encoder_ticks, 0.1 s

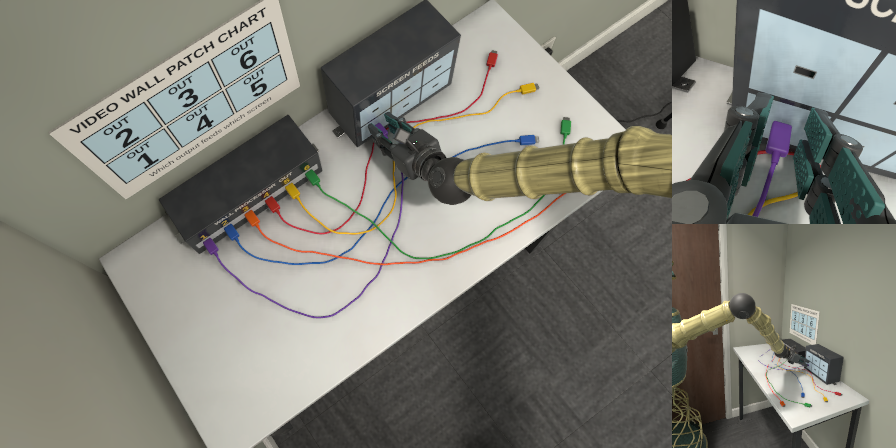R joints 126 31 23 102 14 33 130, 954 -280 77, 88 3 -48, 4 -100 0, 31. Torso joints 527. Base. Camera 478 51 1185, 31 -11 -94, -54 -84 -8
3486,2403,2311,3203,2204,2419,3528,31,527,0,0,2048

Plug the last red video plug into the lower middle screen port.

3507,2403,2302,3225,2222,2431,3525,31,527,0,0,2048
